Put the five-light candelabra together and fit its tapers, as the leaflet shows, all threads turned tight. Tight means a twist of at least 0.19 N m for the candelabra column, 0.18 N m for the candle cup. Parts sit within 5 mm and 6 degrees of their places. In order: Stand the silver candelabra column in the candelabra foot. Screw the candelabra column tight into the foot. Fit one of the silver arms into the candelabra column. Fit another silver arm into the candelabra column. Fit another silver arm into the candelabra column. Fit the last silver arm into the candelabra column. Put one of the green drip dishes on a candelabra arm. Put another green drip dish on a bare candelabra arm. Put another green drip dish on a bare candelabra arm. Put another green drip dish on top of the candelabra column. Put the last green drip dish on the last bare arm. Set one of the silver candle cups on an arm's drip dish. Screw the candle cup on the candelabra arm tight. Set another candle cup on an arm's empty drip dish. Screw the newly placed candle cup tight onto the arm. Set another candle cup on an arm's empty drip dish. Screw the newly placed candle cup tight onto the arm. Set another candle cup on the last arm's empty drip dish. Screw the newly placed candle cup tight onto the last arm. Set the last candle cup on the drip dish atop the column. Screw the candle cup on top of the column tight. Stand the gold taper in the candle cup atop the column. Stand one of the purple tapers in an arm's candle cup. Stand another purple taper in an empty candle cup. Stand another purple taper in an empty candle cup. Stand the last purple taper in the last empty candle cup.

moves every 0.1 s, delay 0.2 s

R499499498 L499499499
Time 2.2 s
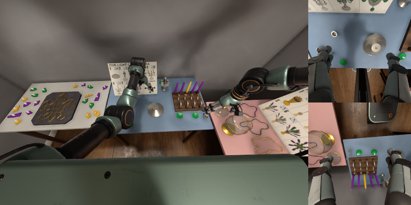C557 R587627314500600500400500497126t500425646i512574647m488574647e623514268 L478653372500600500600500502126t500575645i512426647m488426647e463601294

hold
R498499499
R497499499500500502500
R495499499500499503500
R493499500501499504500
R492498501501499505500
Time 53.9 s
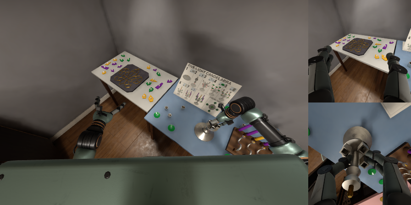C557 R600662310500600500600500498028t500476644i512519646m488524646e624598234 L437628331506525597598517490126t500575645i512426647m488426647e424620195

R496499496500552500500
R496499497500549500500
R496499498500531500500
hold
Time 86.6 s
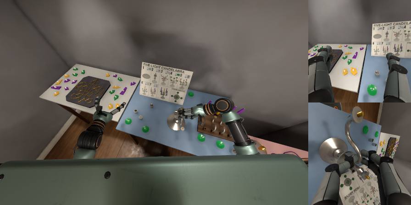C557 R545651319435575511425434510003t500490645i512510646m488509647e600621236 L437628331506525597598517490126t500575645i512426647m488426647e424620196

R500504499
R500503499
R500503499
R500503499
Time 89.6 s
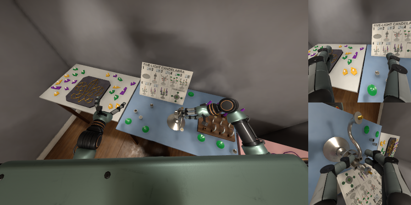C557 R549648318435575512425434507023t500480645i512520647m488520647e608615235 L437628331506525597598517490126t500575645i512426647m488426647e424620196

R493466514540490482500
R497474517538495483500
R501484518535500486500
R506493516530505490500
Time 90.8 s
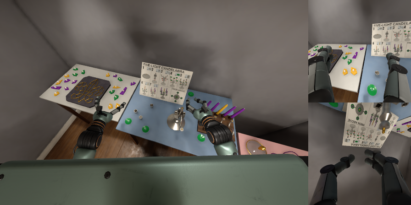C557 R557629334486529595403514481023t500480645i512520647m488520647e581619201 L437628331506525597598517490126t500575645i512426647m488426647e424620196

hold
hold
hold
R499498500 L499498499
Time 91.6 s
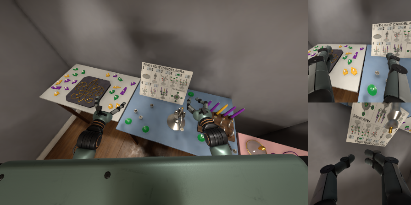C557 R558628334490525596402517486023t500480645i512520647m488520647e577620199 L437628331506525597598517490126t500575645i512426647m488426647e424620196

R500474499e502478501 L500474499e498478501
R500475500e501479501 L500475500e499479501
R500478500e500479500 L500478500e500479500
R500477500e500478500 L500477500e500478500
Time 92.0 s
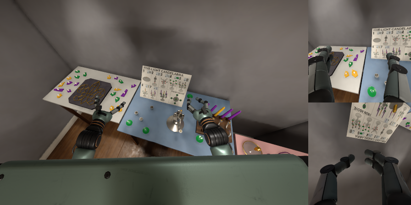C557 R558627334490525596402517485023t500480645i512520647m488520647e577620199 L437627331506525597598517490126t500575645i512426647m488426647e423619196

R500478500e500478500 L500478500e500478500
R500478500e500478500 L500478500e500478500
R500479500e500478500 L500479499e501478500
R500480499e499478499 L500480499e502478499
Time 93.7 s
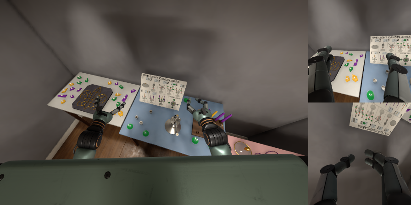C557 R558629334490525596402517485023t500480645i512520647m488520647e577620199 L437628331506525597598517490126t500575645i512426647m488426647e424620196

B501497453
B501497447
B501497441
B502496435
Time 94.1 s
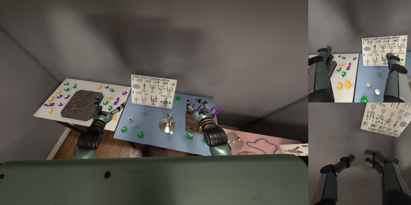C557 R558629334490525596402517485023t500480645i512520647m488520647e577620199 L437629331506525597598517490126t500575645i512426647m488426647e424620196

B502495429
B502495426
B501495421
B501495419
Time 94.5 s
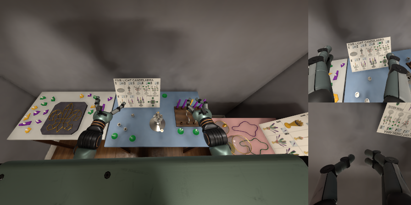C557 R558629334490525596402517485023t500480645i512520647m488520647e577620199 L437628331506525597598517490126t500575645i512426647m488426647e424620196

B502495417
B502495415
B502495412
B501494412
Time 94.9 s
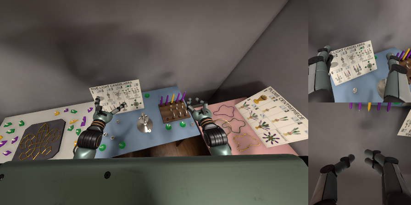C557 R558629334490525596402517485023t500480645i512520647m488520647e577620199 L437628331506525597598517490126t500575645i512426647m488426647e424620196

B502495416
B502495418
B502495418
B501495421
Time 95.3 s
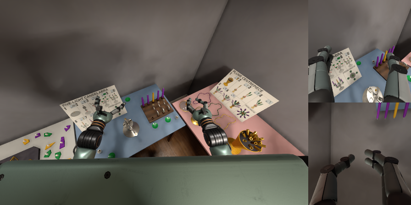C557 R558629334490525596402517485023t500480645i512520647m488520647e577620199 L437629331506525597598517490126t500575645i512426647m488426647e424620196

B501495424
B502495428
B502496432
B501496439
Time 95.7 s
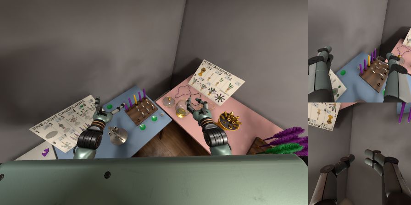C557 R558629334490525596402517485023t500480645i512520647m488520647e577620199 L437628331506525597598517490126t500575645i512426647m488426647e424620196

B501497446
B501497452
B501498457
B501497465
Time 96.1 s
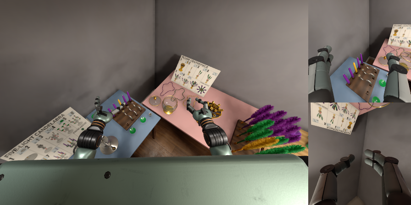C557 R558629334490525596402517485023t500480645i512520647m488520647e577620199 L437628331506525597598517490126t500575645i512426647m488426647e424620196

B501498473
B500499481
B500500488
hold
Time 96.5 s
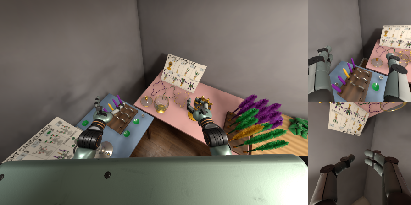C557 R558629334490525596402517485023t500480645i512520647m488520647e577620199 L437628331506525597598517490126t500575645i512426647m488426647e424620196

hold
hold
hold
hold
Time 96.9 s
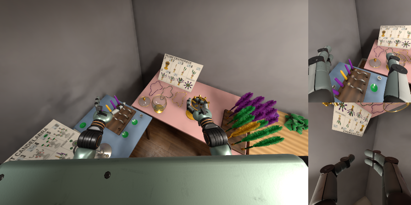C557 R558629334490525596402517485023t500480645i512520647m488520647e577620199 L437628331506525597598517490126t500575645i512426647m488426647e424620196

L499504500499505513500t500494500i500506500m500506500
L497511499498511528500t500488500i500512500m500512500
L493524499497517539500t500489500i500512500m500512500
L490537499496520543500t500490500i500511500m500511500
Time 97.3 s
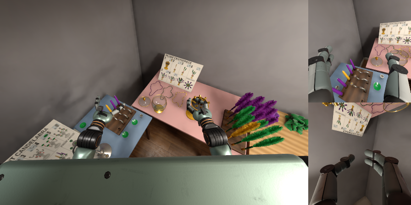C557 R558629334490525596402517485023t500480645i512520647m488520647e576620199 L436630331507527596595528485125t500571646i512430647m488430647e422619196

L487546500495522540500t500493500i500511500m500511500
L487550500494522534500t500494500i500511500m500511500
L488548500493520526500t500495500i500511500m500511500
L489545499493518520500t500494500i500511500m500511500
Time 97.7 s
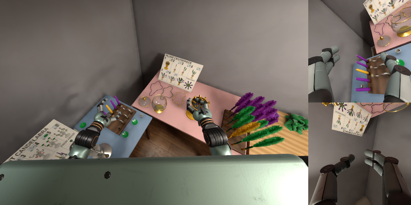C557 R558629334490525596402517485023t500480645i512520647m488520647e577620199 L432646331516539591556572459097t500559646i512445647m488445647e410616199

L489544499493517516500t500493500i500511500m500511500
L489545499493517515500t500492500i500511500m500511500
L489548499493518514500t500491500i500512500m500512500
L488552499494520514500t500491500i500512500m500512500
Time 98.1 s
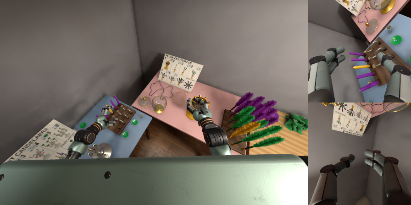C557 R558629334490525596402517485023t500480645i512520647m488520647e577620199 L428666330525553581522578441077t500552646i512458647m488458647e403616206

L488554500495521515500t500491500i500512500m500512500
L490552500496521514500t500491500i500513500m500513500
L494543499498517511500t500489500i500506500m500506500
L496531499500513509500t500488500i500506500m500506500
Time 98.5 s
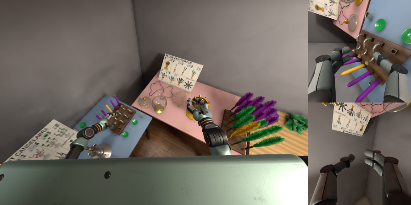C557 R558629334490525596402517485023t500480645i512520647m488520647e577620199 L423689330534566567488574434052t500541646i512472647m488472647e405621215

L498519499500508506500t500487500
L499510499500504503500t500497499i500502499m500502499
L500504499t500493498i500507498m500507498
L500502499500501501500t500495500i500501500m500501500
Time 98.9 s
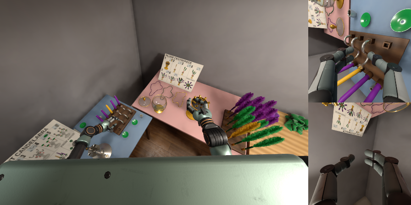C557 R558629334490525596402517485023t500480645i512520647m488520647e577620199 L421701330538570561470571437031t500527646i512479647m488479647e408624223

Lt500494499i500503500m500503500
Lt500490497i500507498m500507498
Lt500499500i500499500m500499500
hold
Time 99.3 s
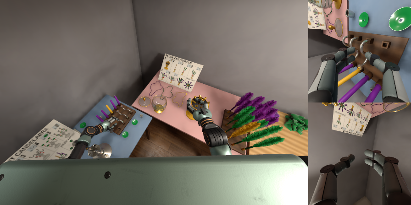C557 R558629334490525596402517485023t500480645i512520647m488520647e577620199 L421702330538570560468571437019t500520644i512483646m488483646e409625224

hold
Li500497501m500497501
L501499500
L502499500
hold
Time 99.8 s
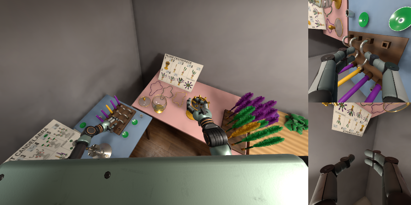C557 R558629334490525596402517485023t500480645i512520647m488520647e577620199 L421702330538570560468571437023t500521645i512481646m488481646e409625224

hold
hold
L503508503499499500500
L505516507
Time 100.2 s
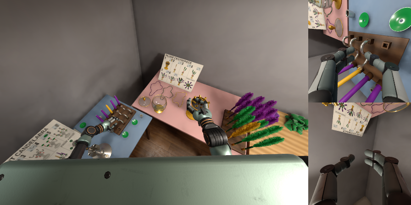C557 R558629334490525596402517485023t500480645i512520647m488520647e577620199 L422702330538570560468571437023t500521645i512480647m488480647e409625224

L506517510500499500500
L506513510500499500500
L506510508
L505509507
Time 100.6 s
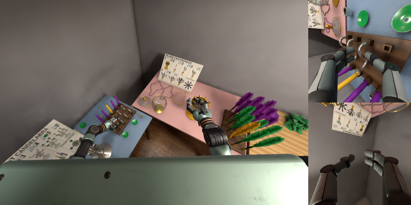C557 R558629334490525596402517485023t500480645i512520647m488520647e577620199 L423708333537571560469571436024t500521645i512480647m488480647e413627229

L504507505
L504505505
hold
L501501501
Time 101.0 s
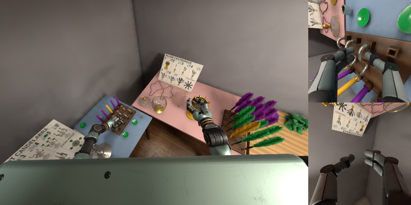C557 R558629334490525596402517485023t500480645i512520647m488520647e577620199 L425712336537571560469570436024t500521645i512480647m488480647e416628234

L500500500
hold
hold
L499500499t500496500i500504500m500504500
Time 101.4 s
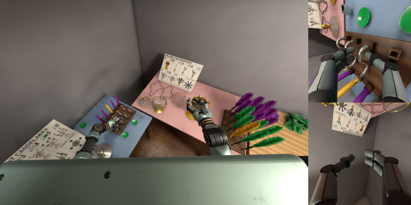C557 R558629334490525596402517485023t500480645i512520647m488520647e577620199 L426713337537571560469570436024t500521645i512480647m488480647e417629236

L499500498i500505500m500505500
L499499499t500496500i500505500m500505500
L499499499t500496500i500505500m500505500
Lt500496500i500505500m500505500
Lt500496500i500505500m500505500
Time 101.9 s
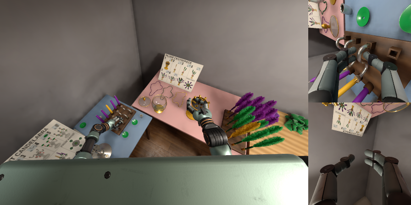C557 R558629334490525596402517485023t500480645i512520647m488520647e577620199 L425713337537571560469570436015t500517645i512485647m488485647e417629236

Lt500496500i500506500m500506500
Lt500496501i500506500m500501500
Lt500499500i500501499m500502499
Lt500491495i500507496m500509496
Lt500482490i500514492m500516492
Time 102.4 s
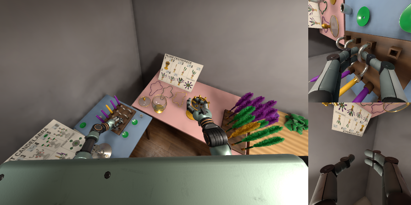C557 R558629334490525596402517485023t500480645i512520647m488520647e577620199 L425713337537571560469570436006t500513646i512490648m488488648e417629236

Lt500477487i500519491m500520491
Li500517492m500519491
hold
hold
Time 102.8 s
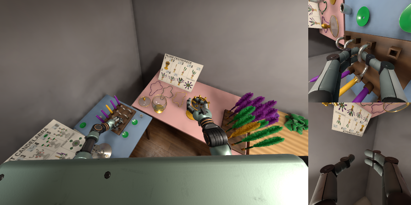C557 R558629334490525596402517485023t500480645i512520647m488520647e577620199 L425713337537571560469570436003t500511645i512491646m488490646e417629236

L500492499
L500485499
L500479499
L500476498500501501500
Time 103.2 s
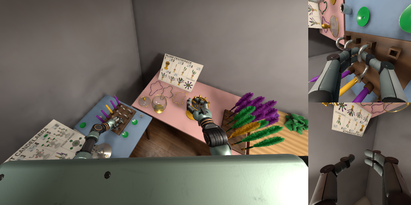C557 R558629334490525596402517485023t500480645i512520647m488520647e577620199 L425712336537571560469570436003t500511645i512492646m488490646e417629235

L499470496502508504500
L497464494504517509500
L490461483505526511500
L483460471504533511500
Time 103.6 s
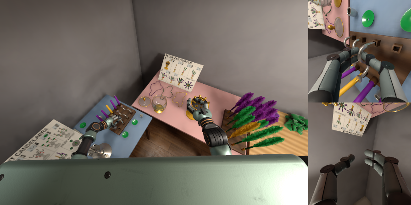C557 R558629334490525596402517485023t500480645i512520647m488520647e577620199 L425703336537571559465570438003t500511645i512491646m488491646e413627230

L477464460501536507500
L474468455498536503500
L472470452496535499500
L472471451495535496500
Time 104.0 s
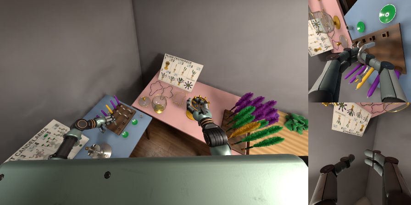C557 R558629334490525596402517485023t500480645i512520647m488520647e577620199 L418686322552576540430564468003t500511644i512491646m488491646e390613224

L472472452495534494500
L473474453496532492500
L476480457497528492500
L480488464498523492500
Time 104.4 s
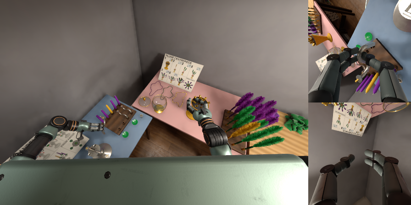C557 R558629334490525596403517485023t500480645i512520647m488520647e577620199 L408675304566575509425566497003t500511644i512491646m488491646e378601225

L487498475499517493500
L494507487500511495500
L498509494500506498500
L500505497500503499500
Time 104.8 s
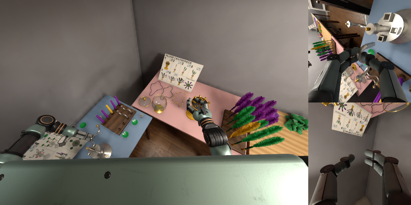C557 R558629334490525596403517485023t500480645i512520647m488520647e577620199 L399670288572567483435574519003t500511644i512491646m488491646e375597228

L500502498500502500500
hold
hold
L500499499500500500500
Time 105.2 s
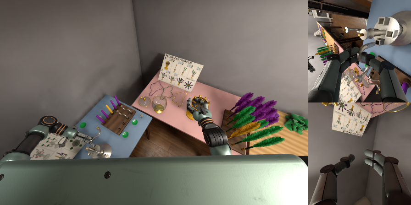C557 R558629334490525596402517485023t500480645i512520647m488520647e577620199 L398673286572566478438575523003t500511644i512491646m488491646e378602230

hold
L501499499
hold
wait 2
L501502499500501501500
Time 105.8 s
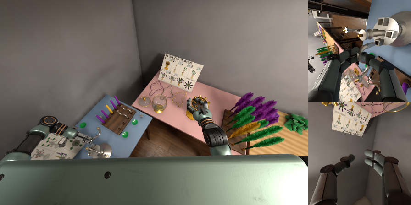C557 R558629334490525596402517485023t500480645i512520647m488520647e577620199 L398673286572566478438575523003t500511644i512491646m488491646e378602230

L501504499501502501500
L501503500501502501500
L501501500
hold
L501500499
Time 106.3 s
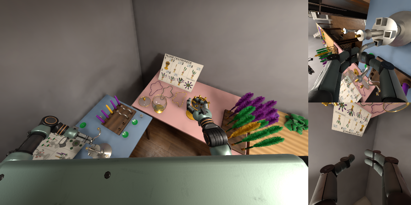C557 R558629334490525596402517485023t500480645i512520647m488520647e577620199 L398675286571567477438574525003t500511644i512491646m488491646e379603231

hold
hold
hold
L501499499
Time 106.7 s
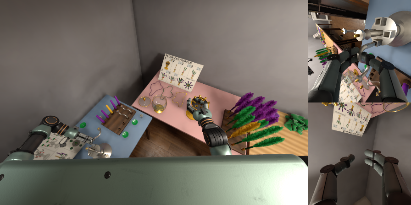C557 R558629334490525596402517485023t500480645i512520647m488520647e577620199 L398675286571567477438574525003t500511644i512491646m488491646e379603231

L501500499501501501500
L502501499
L501502499
L501502499
L501502499
L501503499
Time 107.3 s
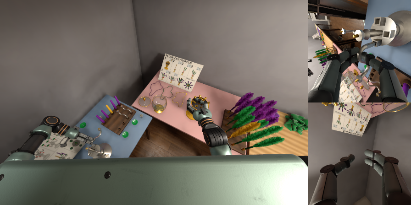C557 R558629334490525596402517485023t500480645i512520647m488520647e577620199 L399676286570567477438574526003t500511644i512491646m488491646e380604231

L501504500
L501504500
L501504500
L501505499
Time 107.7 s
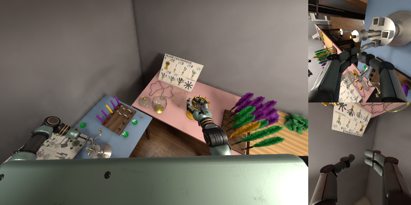C557 R558629334490525596402517485023t500480645i512520647m488520647e577620199 L399678286570567477438574526003t500511644i512491646m488491646e381605231

L501505499
L501505499
L501505499
L501504500
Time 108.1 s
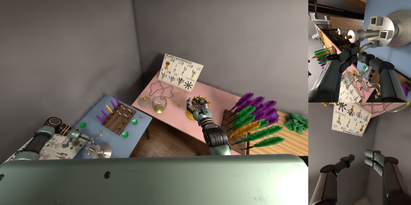C557 R558629334490525596402517485023t500480645i512520647m488520647e577620199 L399680286570567477438574526003t500511644i512491646m488491646e382607232

L500503500
L500502499
L501502499
L501502499
